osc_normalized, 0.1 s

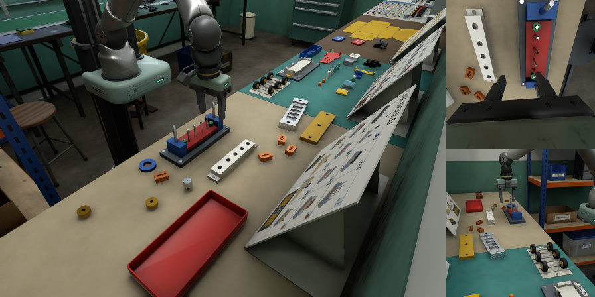R 608 -80 117, 0 8 -100, -100 -6 -1, 59. Camera 1042 -588 516, -48 62 -63, 79 61 0

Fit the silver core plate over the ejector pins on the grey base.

[0.053, 0.130, -0.019, -0.006, 0.004, 0.013, -0.42]
